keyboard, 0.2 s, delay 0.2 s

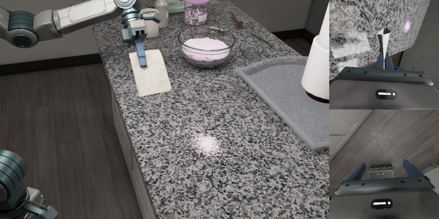R -272 651 407, 0 100 0, -29 0 -96, 110. L -59 522 950, 24 71 -66, 24 -71 -67, 3. Camera 1528, 1 59 81, 100 -2 0

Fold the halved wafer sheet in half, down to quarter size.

L> a7 f22 w18 z3
